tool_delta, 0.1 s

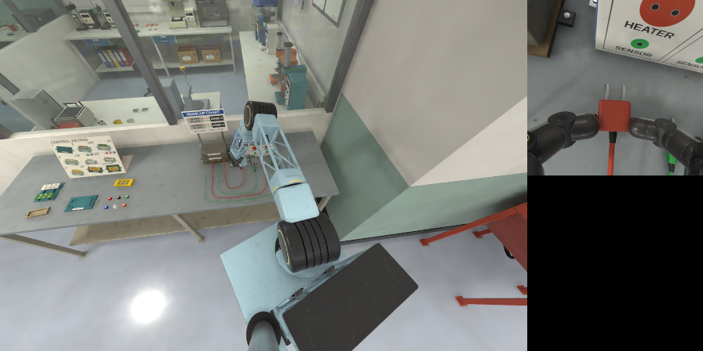R -176 1101 890, 3 87 49, 96 -16 23, 29, tips 0 -29 158, 30 108 170, 0 24 159, -30 106 172. Camera 1969, 0 82 58, 100 0 0

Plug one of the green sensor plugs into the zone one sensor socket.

R479470489499500493486t500518491i500500500m500473486r500503498
